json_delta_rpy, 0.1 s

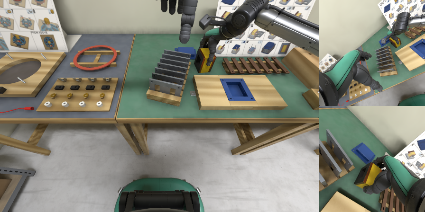R 655 -202 59, 1 0 -100, 99 12 1, 77, tips 15 2 124, 21 95 126, 4 93 125, -12 94 122, -27 85 110. L 429 -39 280, 0 0 -100, -100 0 0, 96, tips 15 12 123, 21 -106 124, 4 -106 125, -13 -107 122, -28 -104 102. Base. Head 0 42. Camera 183 0 365, 56 0 -83, 0 -100 0

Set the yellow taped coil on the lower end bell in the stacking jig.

{"right": {"grip": 0.75, "thumb": {"thumb_x": 0.0, "thumb_y": -1.6, "thumb_z": 0.0}, "index": {"index_x": 0.0, "index_y": -1.4, "index_z": -0.5}, "middle": {"middle_x": 0.0, "middle_y": -1.7, "middle_z": 0.0}, "ring": {"ring_x": 0.0, "ring_y": -1.7, "ring_z": 0.0}}}
